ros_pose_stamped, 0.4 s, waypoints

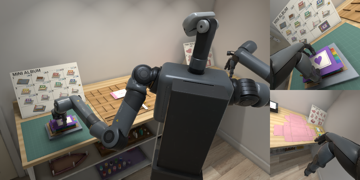R 538 -283 338, 0 0 -100, 100 0 0, 96, tips 17 -13 122, 29 106 123, 6 107 125, -18 107 121. L 67 677 60, -1 1 -100, -60 -80 0, 34, tips 17 -13 112, 27 -81 113, 6 -45 65, -14 -43 57. Base. Camera -700 115 847, 84 15 -52, 21 -97 7
right_pose: {position: {x: 0.5378, y: -0.2828, z: 0.3379}, orientation: {x: -0.707, y: -0.707, z: -0.001, w: 0.001}}
right_gripper: {position: 0.0960}
right_thumb: {thumb_x: 0.0168, thumb_y: -0.0127, thumb_z: 0.1219}
right_index: {index_x: 0.0291, index_y: 0.1060, index_z: 0.1235}
right_middle: {middle_x: 0.0056, middle_y: 0.1070, middle_z: 0.1246}
right_ring: {ring_x: -0.0180, ring_y: 0.1068, ring_z: 0.1211}
left_pose: {position: {x: 0.0670, y: 0.6775, z: 0.0597}, orientation: {x: -0.949, y: 0.315, z: 0.004, w: 0.003}}
left_gripper: {position: 0.0336}
left_thumb: {thumb_x: 0.0170, thumb_y: -0.0131, thumb_z: 0.1124}
left_index: {index_x: 0.0270, index_y: -0.0812, index_z: 0.1135}
left_middle: {middle_x: 0.0056, middle_y: -0.0450, middle_z: 0.0648}
left_ring: {ring_x: -0.0135, ring_y: -0.0426, ring_z: 0.0575}
base: {forward: 0.0000, left: 0.0000, turn_left: 0.000}

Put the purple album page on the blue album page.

right_pose: {position: {x: 0.5380, y: -0.2819, z: 0.3382}, orientation: {x: -0.707, y: -0.707, z: 0.000, w: 0.001}}
left_pose: {position: {x: 0.0898, y: 0.6528, z: 0.0755}, orientation: {x: -0.938, y: 0.348, z: 0.004, w: 0.001}}
left_gripper: {position: 0.0225}
left_thumb: {thumb_x: 0.0169, thumb_y: -0.0207, thumb_z: 0.1078}
left_index: {index_x: 0.0260, index_y: -0.0712, index_z: 0.1089}
left_middle: {middle_x: 0.0056, middle_y: -0.0440, middle_z: 0.0748}
left_ring: {ring_x: -0.0135, ring_y: -0.0406, ring_z: 0.0665}
